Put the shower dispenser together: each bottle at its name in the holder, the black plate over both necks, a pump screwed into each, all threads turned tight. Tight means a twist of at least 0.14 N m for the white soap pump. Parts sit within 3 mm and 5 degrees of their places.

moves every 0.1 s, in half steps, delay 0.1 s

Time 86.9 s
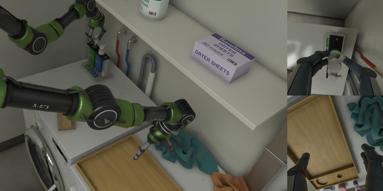C541 R545734428500600500593500536126t500425646i512574647m488574647e488647399 L466719599498600502577500564027t500524645i512480647m488479646e406676514

L499524498
L498520496
L498516496500500500500
L498514496500508500500
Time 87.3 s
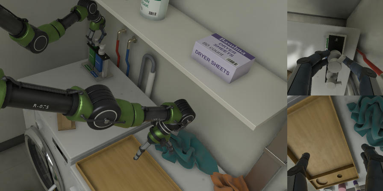C541 R545734428500600500593500536126t500425646i512574647m488574647e488647399 L466723600496600501577502564027t500523645i512480647m488480646e407675516

L498514496500546500500
L496514495498590501500
L497512497498624501500i500508498m500506498
L497510499500640500500
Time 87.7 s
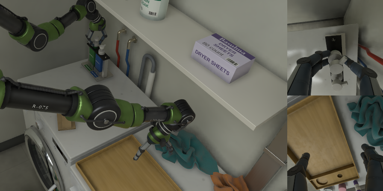C541 R545734428500600500593500536126t500425646i512574647m488574647e488647399 L466724599495600502593504537027t500524645i512480646m488480646e407673517

L498500501501642497500
L497498497499636498500t500493499i500507498m500505499
L496498495498596496500t500498500i500502500m500502500
L498498496497544497500t500501500i500499500m500499500
